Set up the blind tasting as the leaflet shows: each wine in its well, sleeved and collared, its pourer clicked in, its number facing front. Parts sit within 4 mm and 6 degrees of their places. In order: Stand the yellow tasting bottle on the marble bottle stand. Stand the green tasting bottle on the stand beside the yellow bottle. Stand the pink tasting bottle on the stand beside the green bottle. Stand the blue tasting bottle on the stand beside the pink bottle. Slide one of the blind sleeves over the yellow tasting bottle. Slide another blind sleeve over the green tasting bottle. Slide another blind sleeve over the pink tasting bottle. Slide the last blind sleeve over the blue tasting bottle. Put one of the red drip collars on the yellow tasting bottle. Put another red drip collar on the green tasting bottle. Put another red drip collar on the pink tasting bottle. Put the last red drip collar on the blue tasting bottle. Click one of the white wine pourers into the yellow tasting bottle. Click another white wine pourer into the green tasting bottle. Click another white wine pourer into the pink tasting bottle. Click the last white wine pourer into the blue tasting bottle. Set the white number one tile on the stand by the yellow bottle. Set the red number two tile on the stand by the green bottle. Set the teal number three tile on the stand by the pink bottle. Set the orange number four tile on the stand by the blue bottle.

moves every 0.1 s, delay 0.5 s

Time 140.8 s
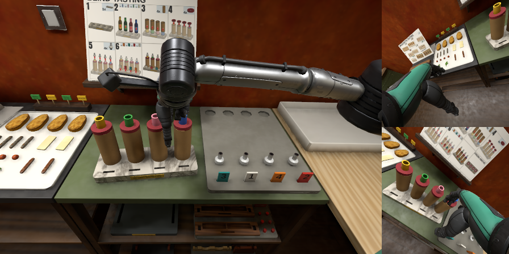C539 R489575343499600500487499599074t515502624i524591625m506591625r490541566l479539559e580535320 L380574288500600500536500407096t515512623i521394624m504394625r487393622l472396602e383533182 E478533

hold
hold
hold
hold
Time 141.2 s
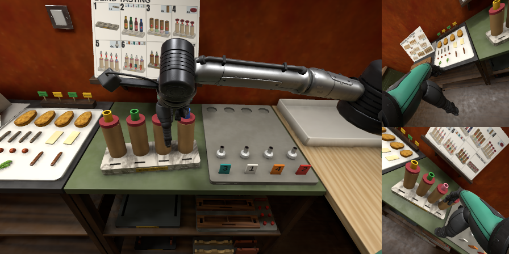C539 R489575343499600501487499599074t515502624i524591625m506591625r490541566l479539559e579535318 L380574288500600501536500407096t515512623i521394624m504394625r487393622l472396602e383533180 E478533

hold
R507493505t500504500i500496500m500496500
R514486509t500509500i500490500m500490500
R525486516t500512500i500488500m500488500
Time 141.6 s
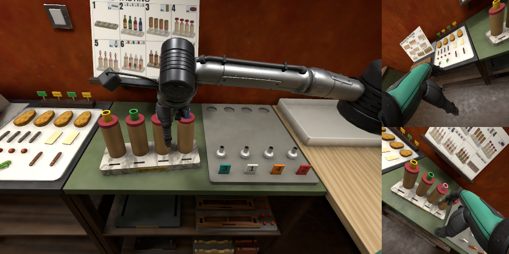C539 R489575343499600500487499599074t515502624i524591625m506591625r490541566l479539559e579535318 L380574288500600500536500407096t515512623i521394624m504394625r487393622l472396602e383533179 E478533

R534493523t500503500i500499500m500499500
R539505527t501509500i499497500m500497500r500500498l500500499
R540517528t500502500i500497500m500498500r499500500l500500501
R537527526t500503500l500500501
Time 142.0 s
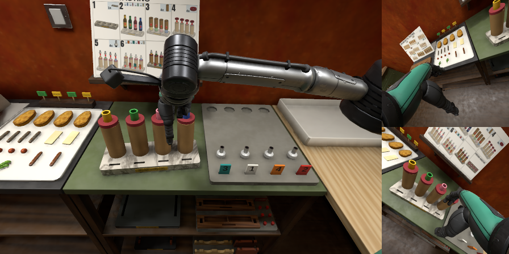C540 R491573344499600500487500599070t515504624i524589625m506589625r490541566l479539559e580534317 L380574288500600500536500407096t515512623i521394624m504394625r487393622l472396602e383533179 E478533

R535532523500501499500t500505500i500496500m500496500l500501500e523506483
R532536522t500501500i500499500m500499500r500500501l500501500
R530538521l501500500
R529540519t500498500i500501500
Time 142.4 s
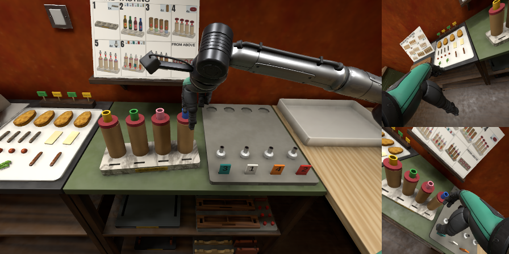C540 R505572354499600500487500599053t515514625i524582625m506582625r490541565l479539559e591535312 L380574288500600500536500407096t515512623i521394624m504394625r487393622l472396602e383533179 E478533

R527542518
R524544517t500499500
R521543514
R514535509
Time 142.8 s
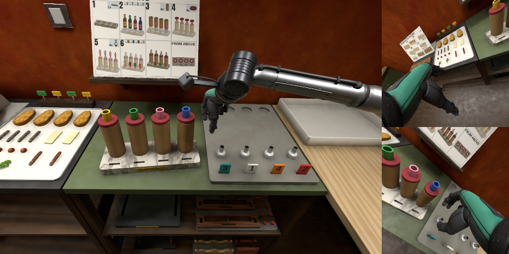C540 R519586364500600499488501599045t515517625i524577625m506578625r490540566l479540560e601538304 L380574287500600500536500407096t515512623i521394624m504394625r487393622l472396602e383533179 E478533

R507524505
R503513502
R501506500
R500501500
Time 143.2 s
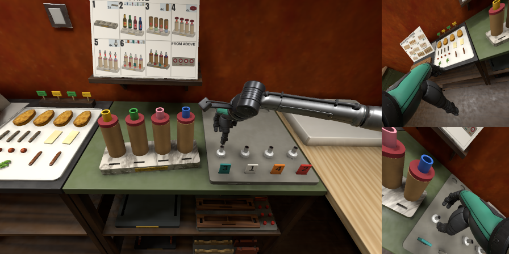C540 R530605371500600499488501599047t515516625i524578625m506578625r490540566l479539560e605542300 L380574287500600500536500407096t515512623i521394624m504394625r487393622l472396602e383533179 E478533

hold
hold
R499511500
R498523499e494504505
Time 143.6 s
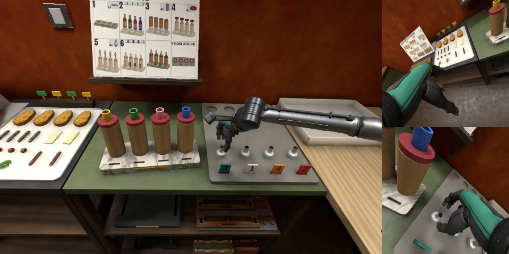C540 R533614373500600499488501599048t515515625i524578625m506578625r490540566l479539560e605545300 L380574287500600500536500407096t515512623i521394624m504394625r487393622l472396602e383533179 E478533

R498529499
R499525500
R500517499
R500505500
hold
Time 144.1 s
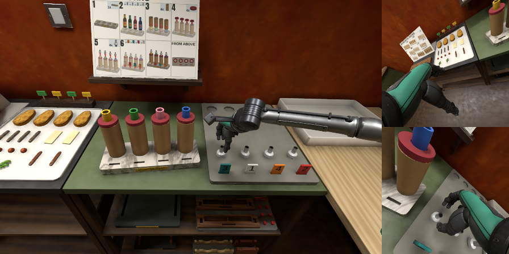C540 R533616373500600500488500599048t515515625i524578625m506578625r490540566l479539560e605546300 L380574287500600500536500407096t515512623i521394624m504394625r487393622l472396602e383533179 E478533

hold
Rt500503500i500497500m500497500
Rt500509500i500491500m500492500
R501499500t500512500i500488500m500488500
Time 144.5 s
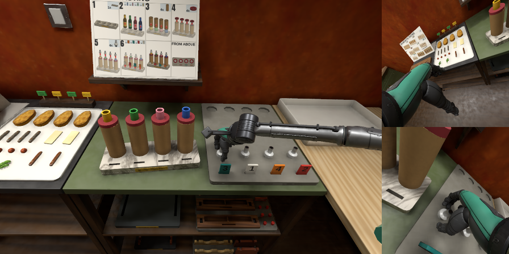C540 R532626373500600499488501599048t515515625i524578625m506578625r490540566l479539560e602548302 L380574288500600500536500407096t515512623i521394624m504394625r487393622l472396602e383533179 E478533

Rt500512500i500488500m500488500
R500499500t500503499i500498499m500499499
R500497500t501516495i499493497m500494497r500500498l500500498
R500489500t503531488i498486495m499487494r500500497l500500497
R499478500t505539482i497480493m499481492
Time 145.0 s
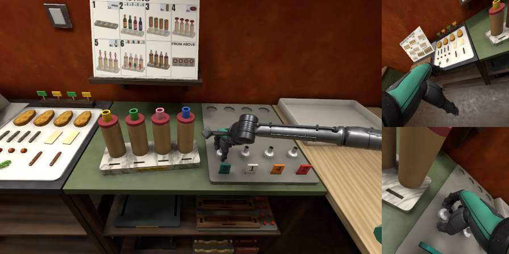C540 R533626373500600500488500599042t515518625i524575625m506575625r490540566l479539560e602548302 L380574288500600500536500407096t515512623i521394624m504394625r487393622l472396602e383533179 E478533

R497463500t505537483r500500497l501500497
R494451499i497479493m500481492r500500497
R489445499l501501498
R484445499r500500497l500500498e495486506
